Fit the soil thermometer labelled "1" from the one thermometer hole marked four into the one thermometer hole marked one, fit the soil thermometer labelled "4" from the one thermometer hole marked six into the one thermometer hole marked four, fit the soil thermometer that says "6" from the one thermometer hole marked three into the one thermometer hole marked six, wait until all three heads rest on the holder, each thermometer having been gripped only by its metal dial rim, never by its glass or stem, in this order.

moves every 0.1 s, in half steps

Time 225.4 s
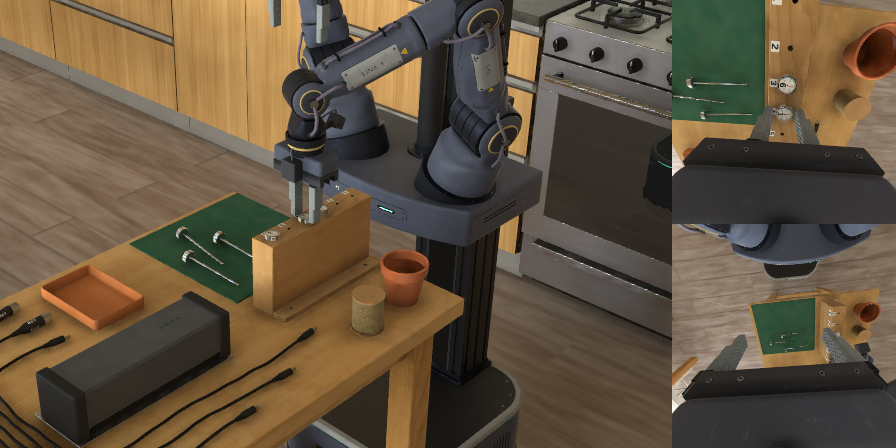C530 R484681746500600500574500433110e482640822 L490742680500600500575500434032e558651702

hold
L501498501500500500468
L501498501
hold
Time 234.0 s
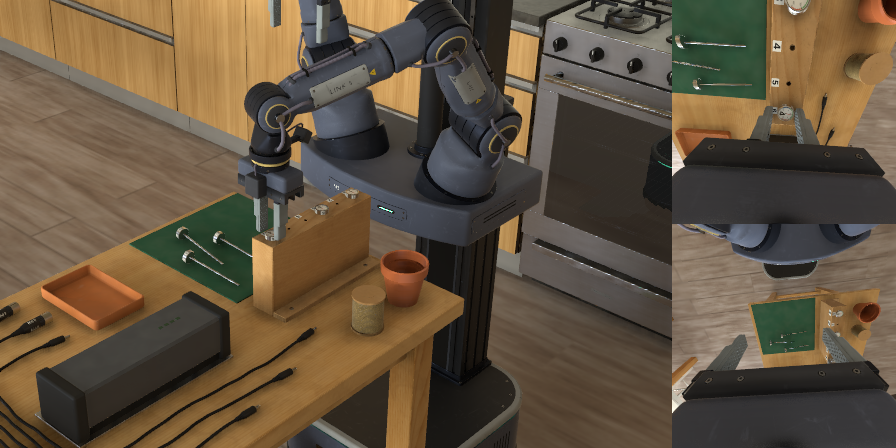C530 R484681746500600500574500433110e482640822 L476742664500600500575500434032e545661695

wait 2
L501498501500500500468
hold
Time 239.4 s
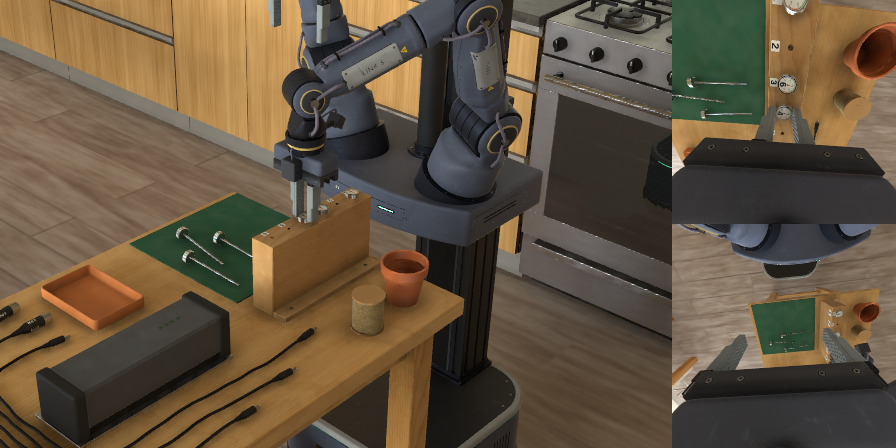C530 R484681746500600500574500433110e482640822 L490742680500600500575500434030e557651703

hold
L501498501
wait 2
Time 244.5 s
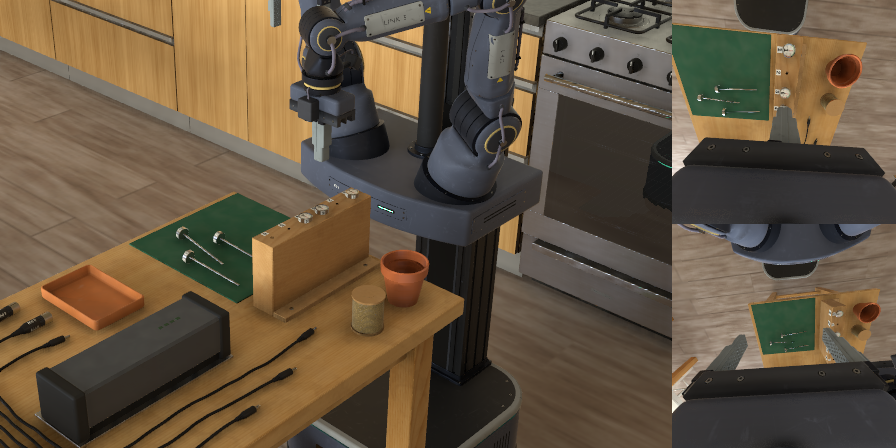C530 R484681746500600500574500433110e482640822 L497720688500600500575500434001e570644712

L503590500499500501500
L503586500
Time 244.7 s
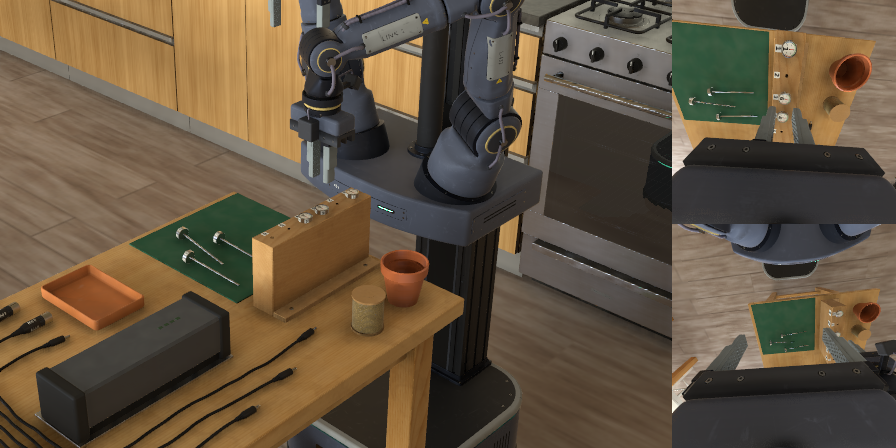C530 R484681746500600500574500433110e482640822 L497730688500600500575500434030e568645711

L501570501
L501540501
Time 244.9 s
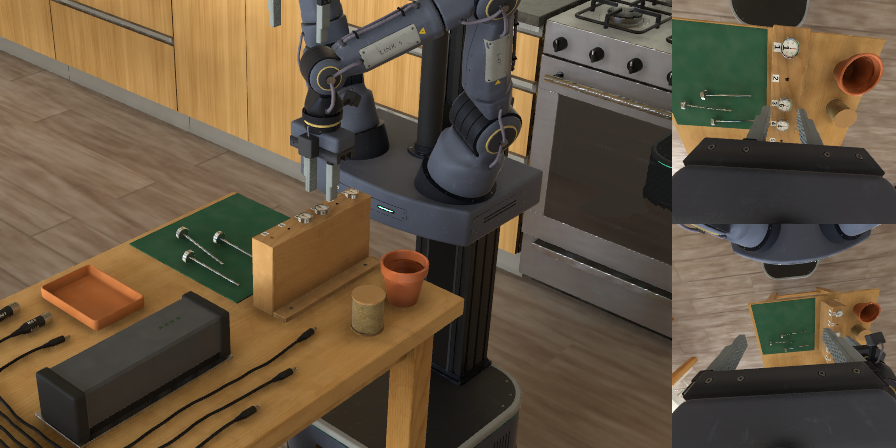C530 R484681746500600500574500433110e482640822 L497736688500600500575500434038e566646709

hold
hold
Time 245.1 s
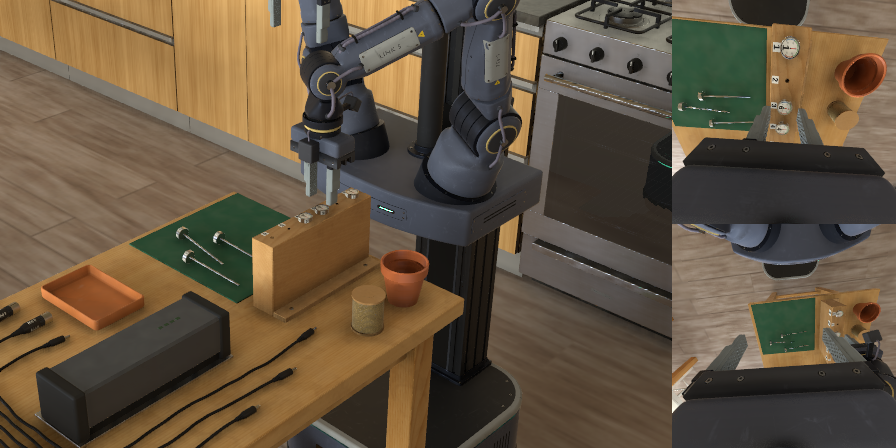C530 R484681746500600500574500433110e482640822 L497737688500600500575500434038e566646709

hold
L501510501500500500494
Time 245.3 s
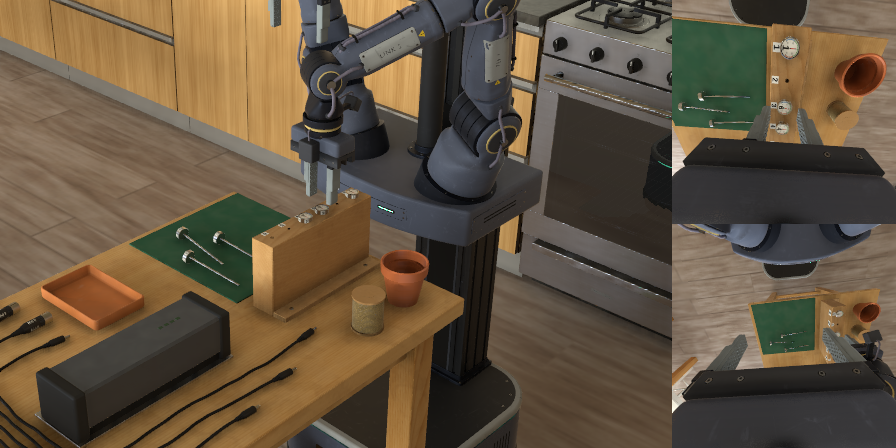C530 R484681746500600500574500433110e482640822 L497737688500600500575500434038e566646709

L501520501
L501526501
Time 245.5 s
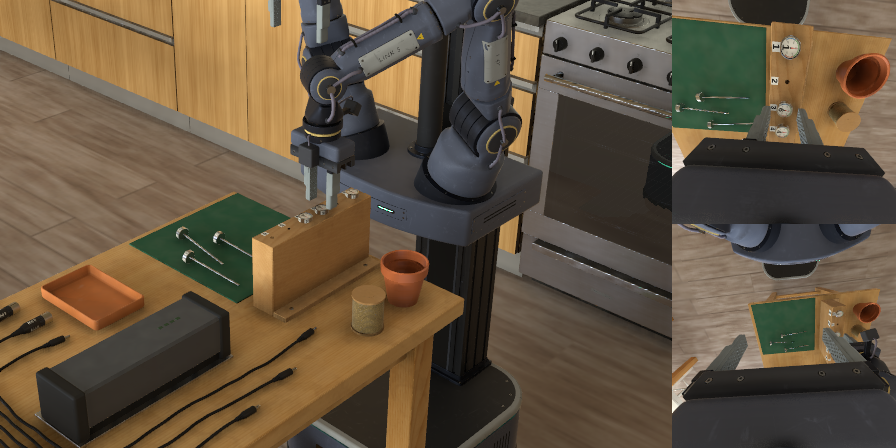C530 R484681746500600500574500433110e482640822 L497740688500600500575500434038e565647708

L501524501
L501514501
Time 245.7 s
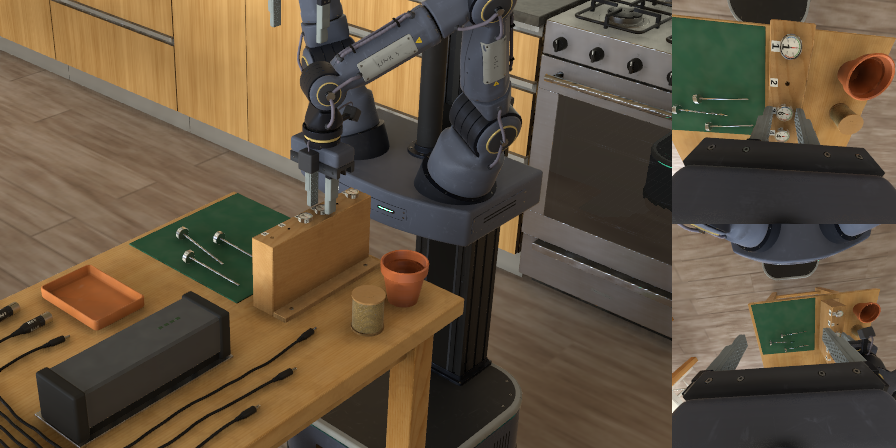C530 R484681746500600500574500433110e482640822 L497742688500600500575500434032e564647708

hold
hold
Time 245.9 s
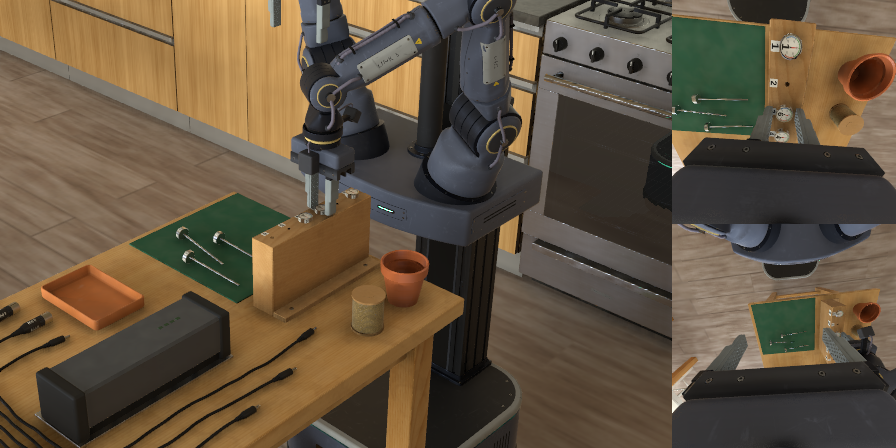C530 R484681746500600500574500433110e482640822 L497743688500600500575500434032e564647708

L501498501500500500468
hold
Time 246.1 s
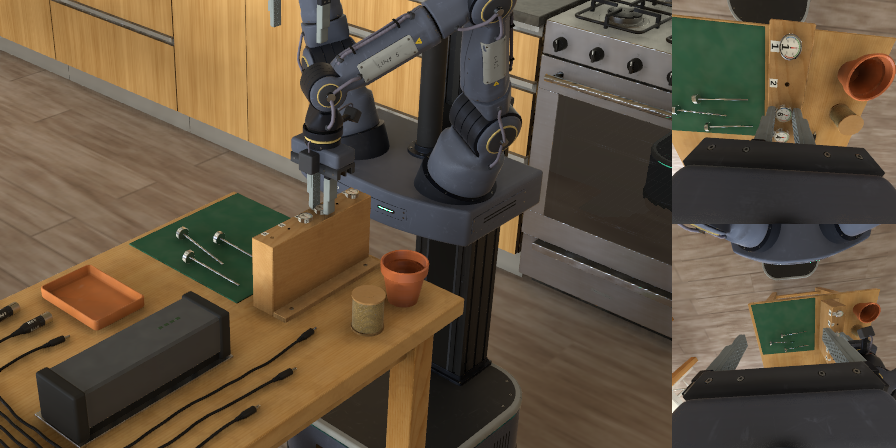C530 R484681746500600500574500433110e482640822 L497742688500600500575500434024e564647708

hold
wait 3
L501488501
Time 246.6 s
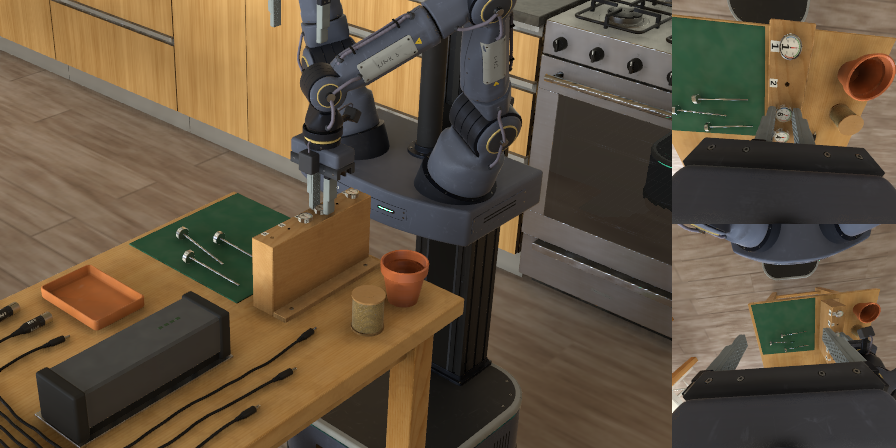C530 R484681746500600500574500433110e482640822 L497742688500600500575500434024e564647708

L501474501
L500458503
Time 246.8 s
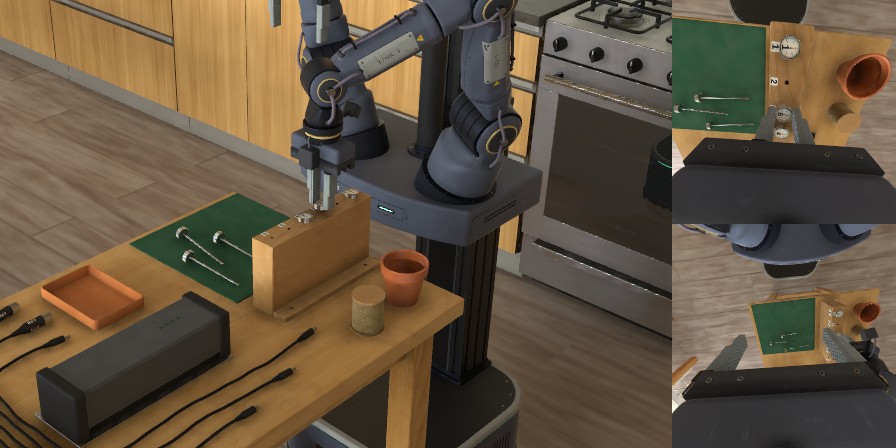C530 R484681746500600500574500433110e482640822 L497740688500600500575500434024e565647708

L499446501
L501436501
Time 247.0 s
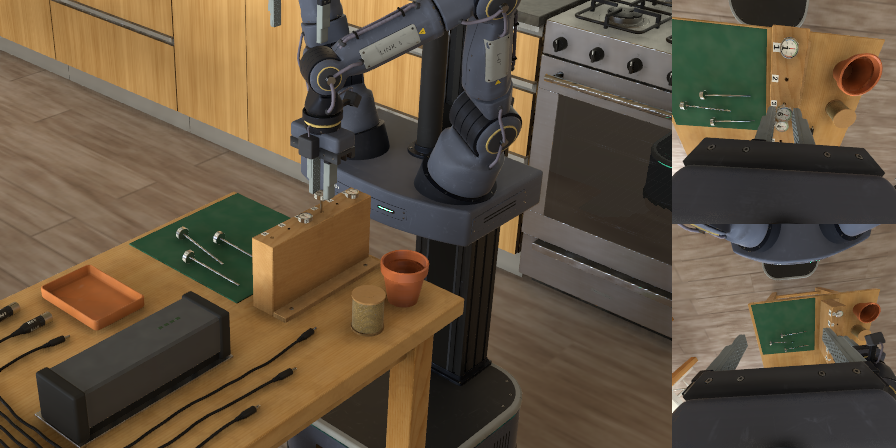C530 R484681746500600500574500433110e482640822 L497733688500600500575500434024e566646709

L501430501
L501430501
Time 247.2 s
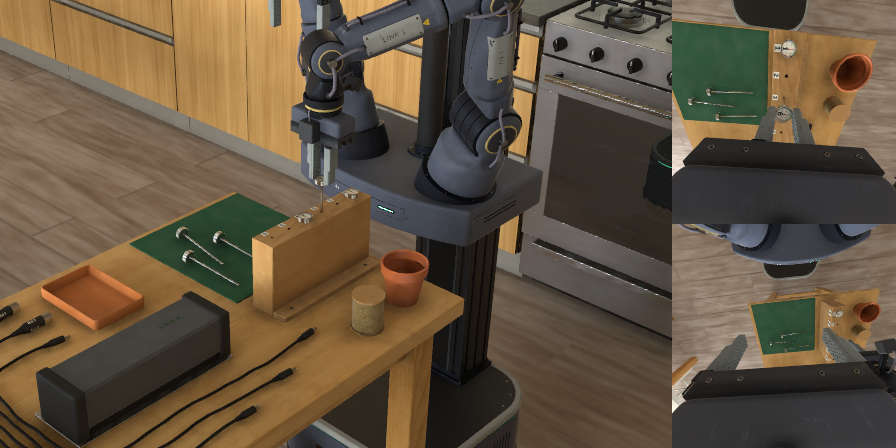C530 R484681746500600500574500433110e482640822 L497728688500600500575500434024e569645711

L500430503
L500430503
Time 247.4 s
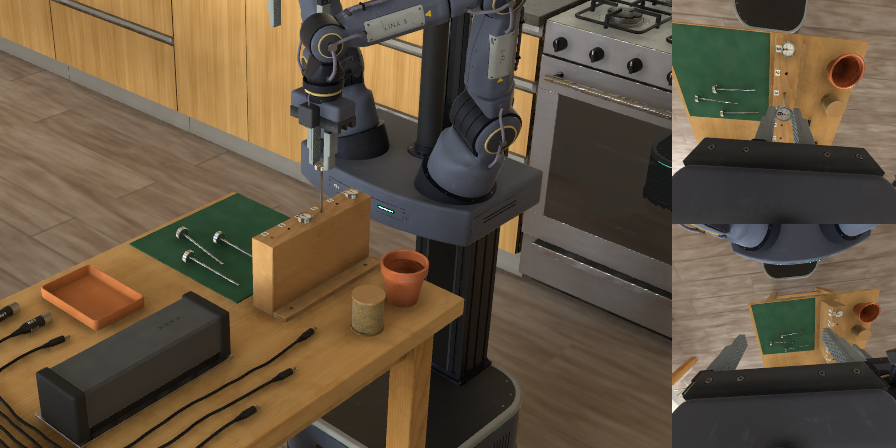C530 R484681746500600500574500433110e482640822 L497721688500600500575500434024e570645712

L501430501
L499432499
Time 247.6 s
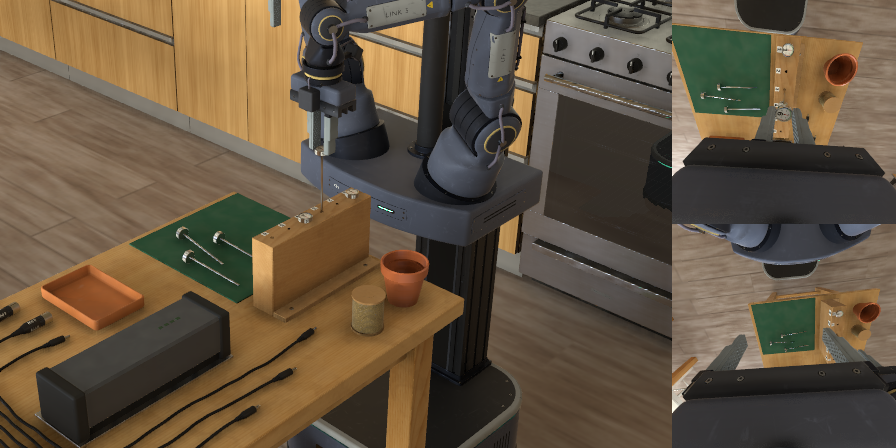C530 R484681746500600500574500433110e482640822 L497712688500600500575500434024e571644713

L491436490
L471456467
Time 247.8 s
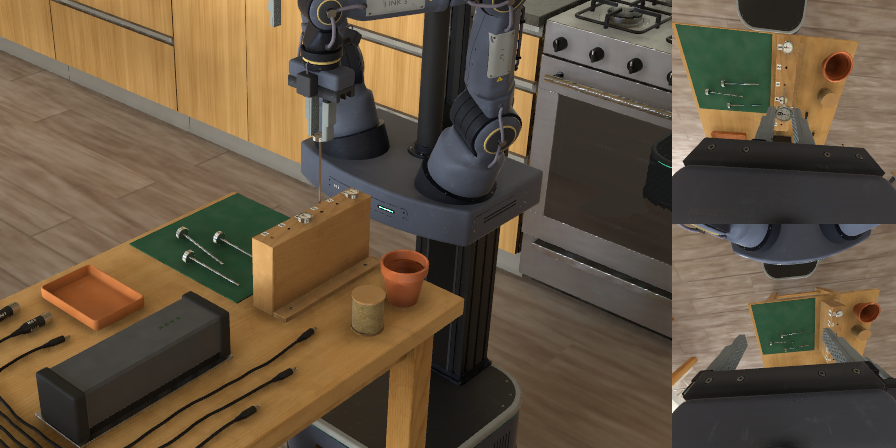C530 R484681746500600500574500433110e482640822 L496705686500600500575500434024e570644713

L451480442
L436494426
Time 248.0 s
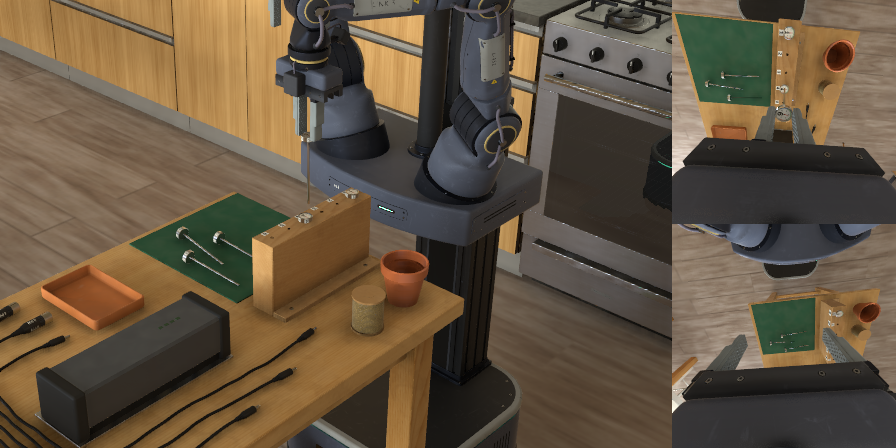C530 R484681746500600500574500433110e482640822 L490704679500600500575500434024e564646710

L432498421
L440504430
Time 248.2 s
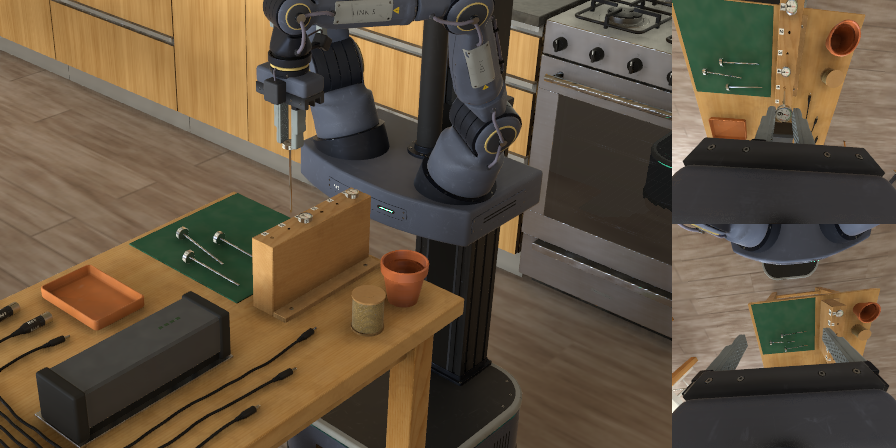C530 R484681745500600500574500433110e482640822 L484704673501600501575500434024e555650706

L452512443
L471524464
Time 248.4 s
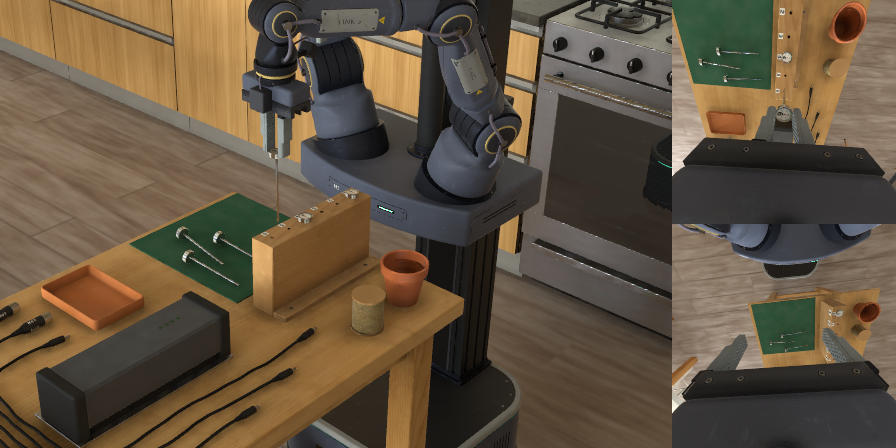C530 R484681746500600500574500433110e482640822 L478705665500600500575500434024e548654703

L484532482
L496522496
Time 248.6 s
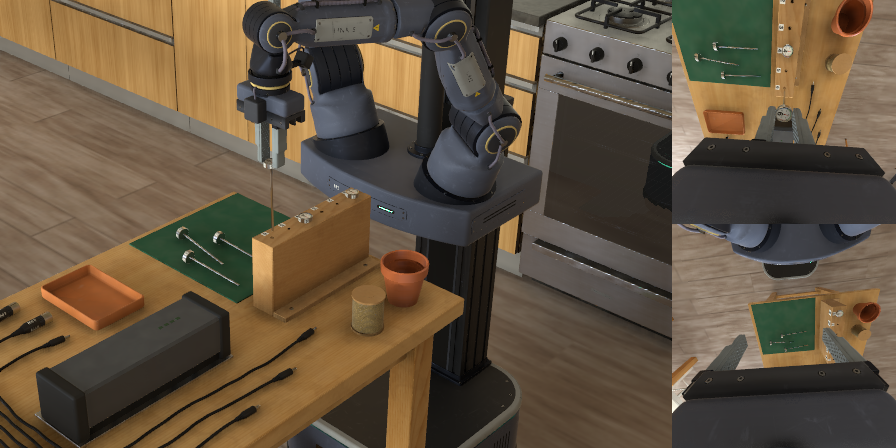C530 R484681746500600500574500433110e482640822 L476709664500600500575500434024e545656701

hold
L501500501
hold
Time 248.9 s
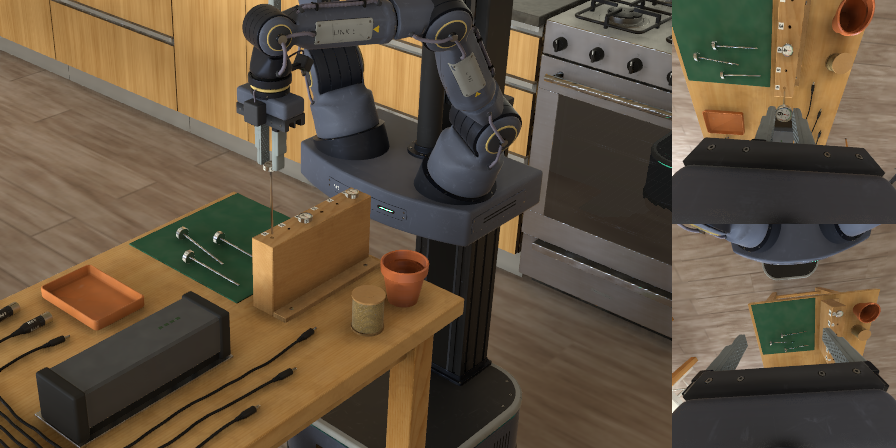C530 R484681746500600500574500433110e482640822 L476709664500600500575500434024e545656701

hold
L501504501
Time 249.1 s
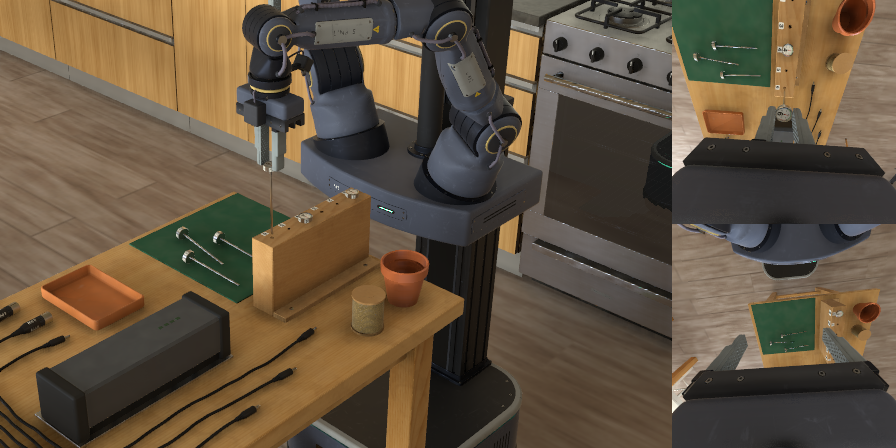C530 R484681746500600500574500433110e482640822 L476710664500600500575500434024e545656701

L503510503
L503516503
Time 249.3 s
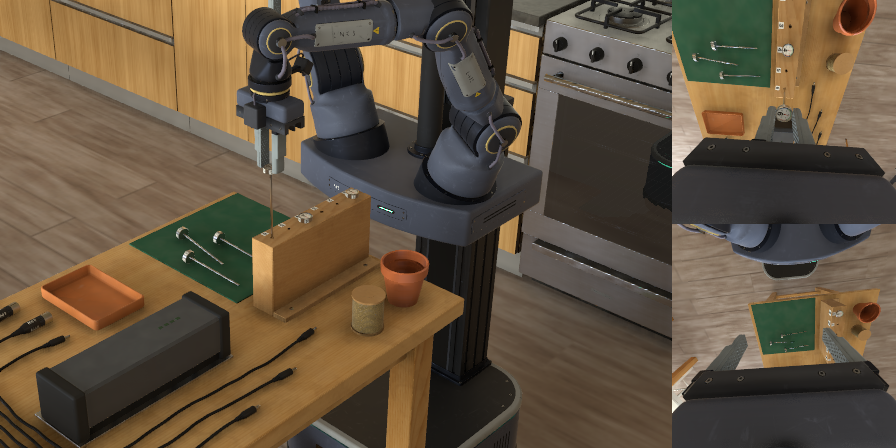C530 R484681746500600500574500433110e482640822 L476711664500600500575500434024e545656701

L501520501
L501536501
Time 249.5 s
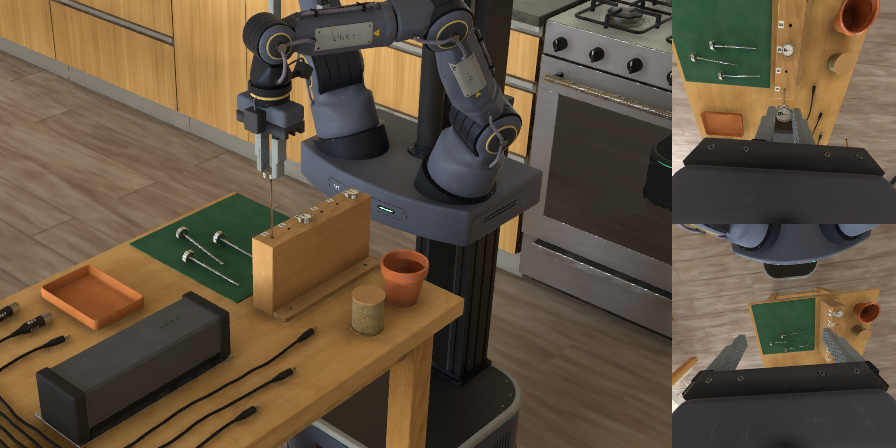C530 R484681746500600500574500433110e482640822 L476714664500600500575500434024e546656701

L501552501
L501564501
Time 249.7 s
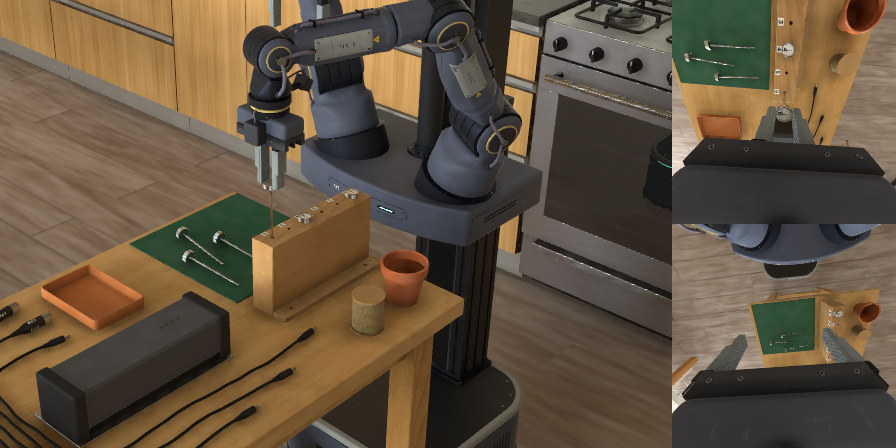C530 R484681746500600500574500433110e482640822 L476720664500600500575500434024e546656700

L501572501
L501574501
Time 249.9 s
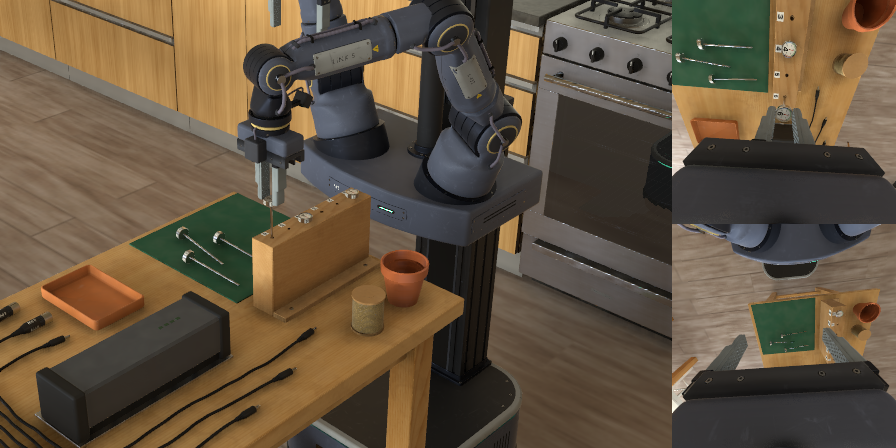C530 R484681746500600500574500433110e482640822 L476728664500600500575500434024e546657699

L501572501
L501562501
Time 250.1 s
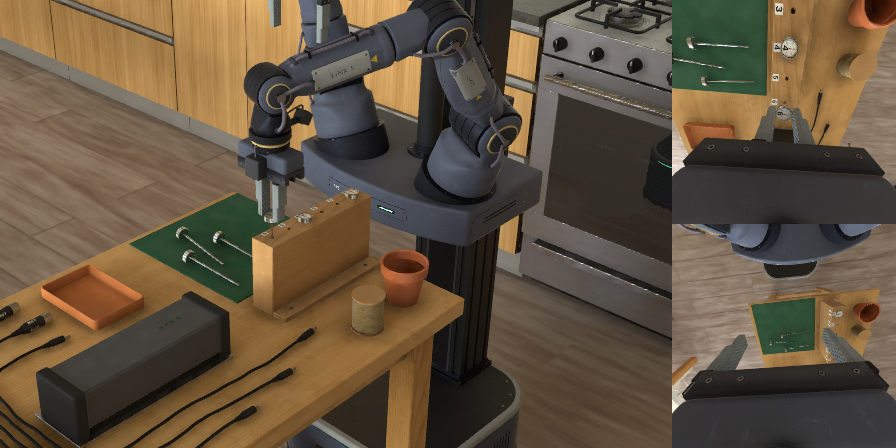C530 R484681746500600500574500433110e482640822 L477735664500600500575500434024e545658698

L501552501
L500534503
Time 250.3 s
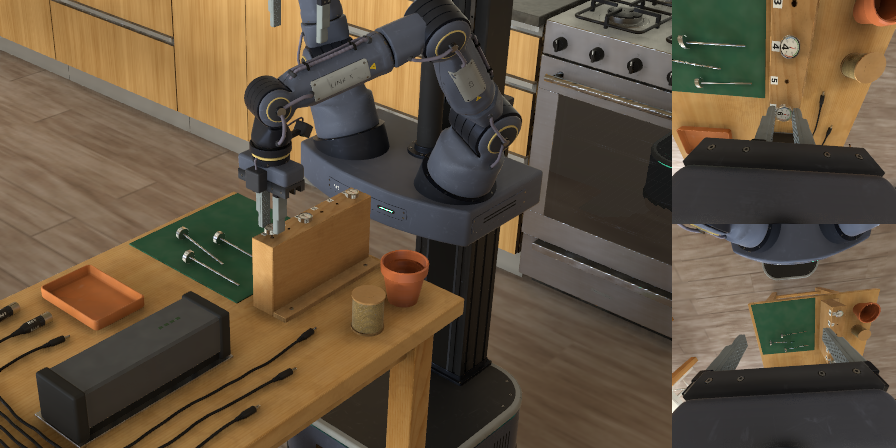C530 R484681746500600500574500433110e482640822 L477740664500600500575500434024e544659697

L500522503
L500508503
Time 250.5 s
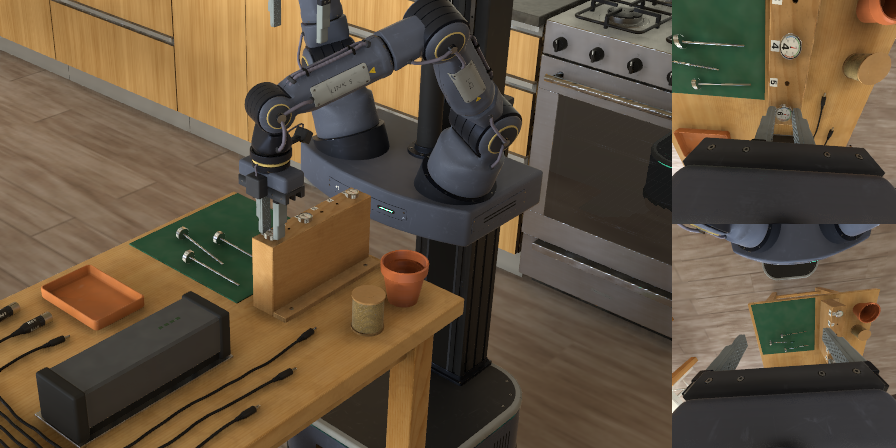C530 R484681746500600500574500433110e482640822 L477742664500600500575500434024e544660697

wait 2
L500500503500500500515
L500500503500500500514
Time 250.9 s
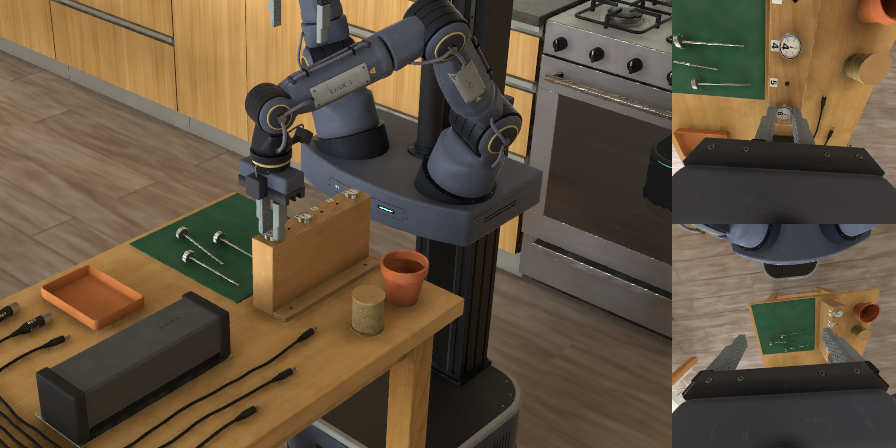C530 R484681746500600500574500433110e482640822 L477742664500600500575500434024e544660697

hold
hold
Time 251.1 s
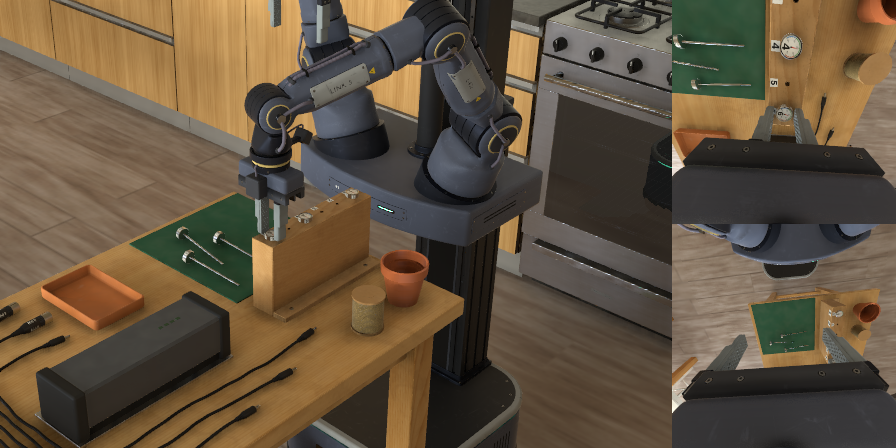C530 R484681746500600500574500433110e482640822 L476743664500600500575500434036e544660697

hold
hold
hold
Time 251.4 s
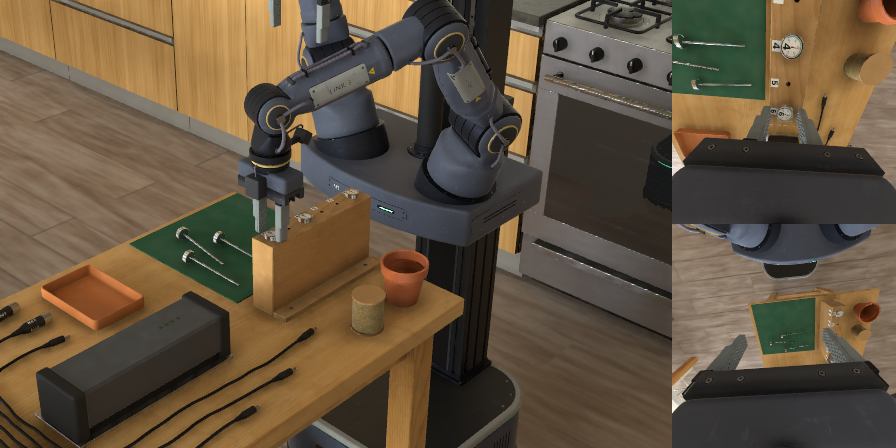C530 R484681746500600500574500433110e482640822 L476742664500600500575500434038e544660697

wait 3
L503498500
hold
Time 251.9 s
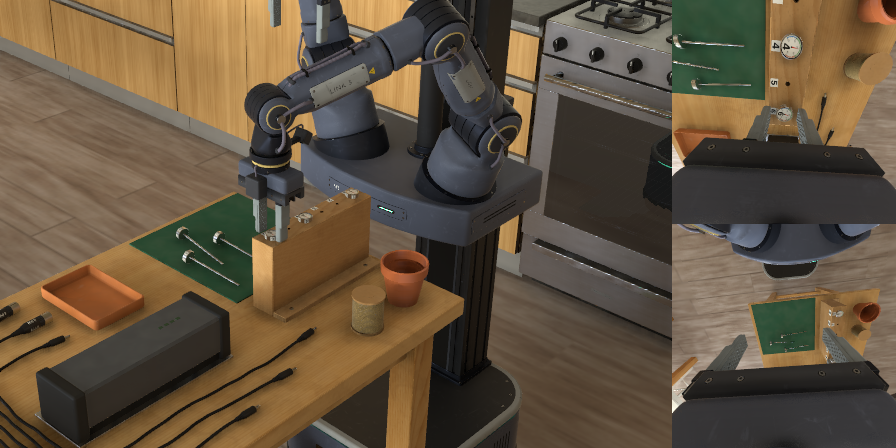C530 R484681746500600500574500433110e482640822 L477742664500600500575500434038e544660697

hold
hold
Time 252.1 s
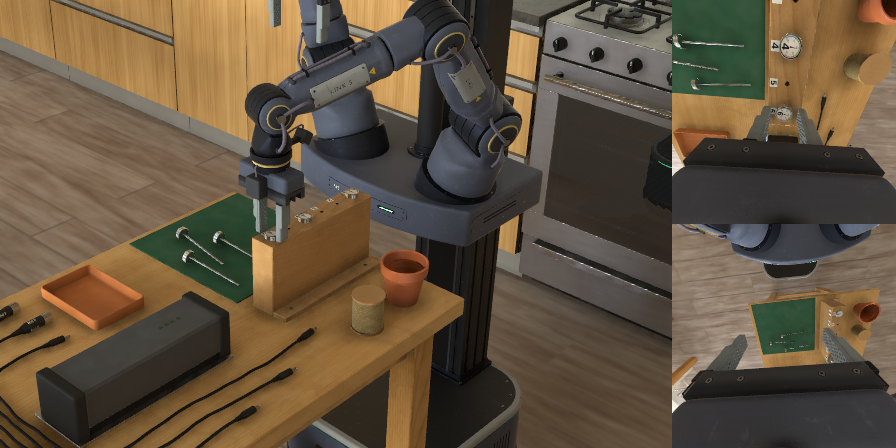C530 R484681746500600500574500433110e482640822 L477742664500600500575500434038e544660697

L501472501
L501444501
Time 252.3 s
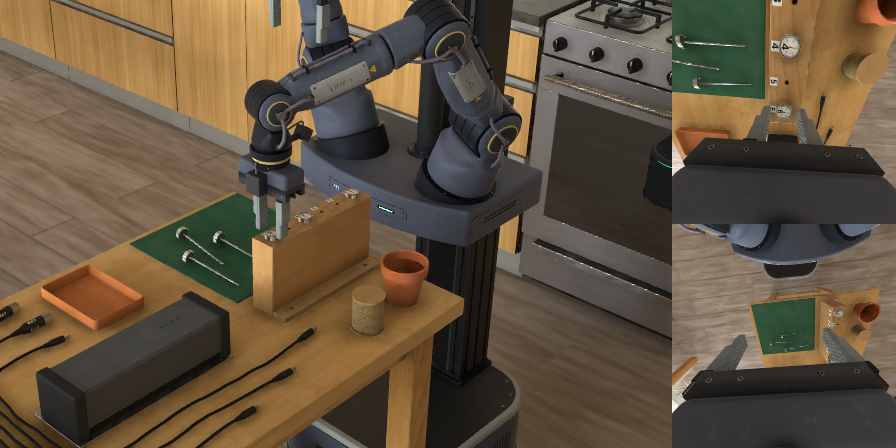C530 R484681746500600500574500433110e482640822 L477739664500600500575500434038e544660697

L501420501
L503412503
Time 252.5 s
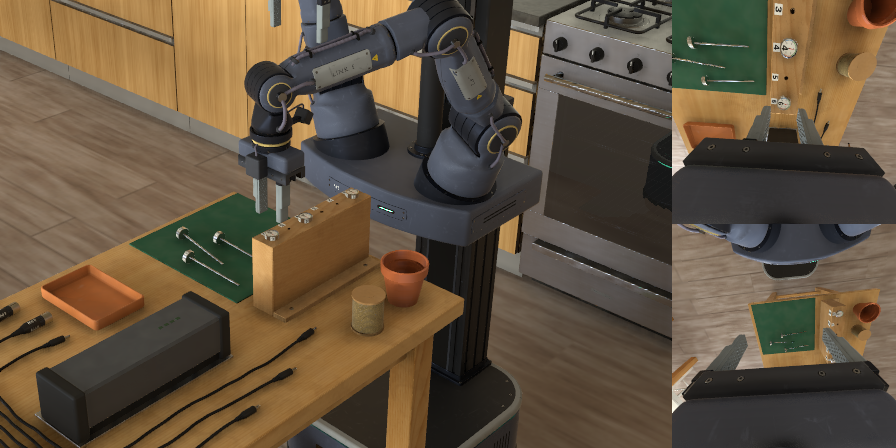C530 R484681746500600500574500433110e482640822 L477733664500600500575500434038e545658698

L501418501
L500438503
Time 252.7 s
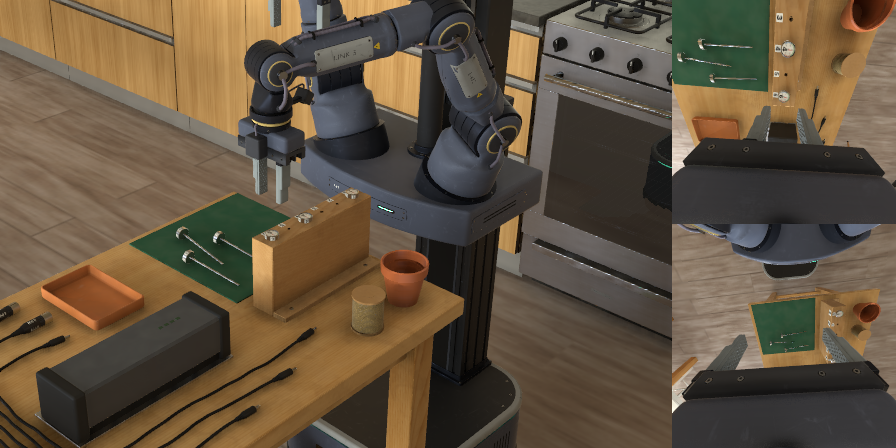C530 R484681746500600500574500433110e482640822 L477722664500600500575500434038e546657700

L501466501
hold
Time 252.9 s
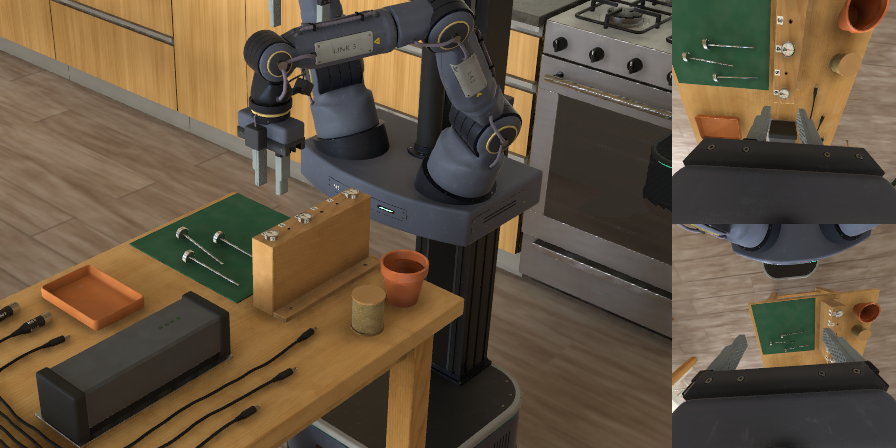C530 R484681746500600500574500433110e482640822 L477720664500600500575500434038e546656700

hold
hold
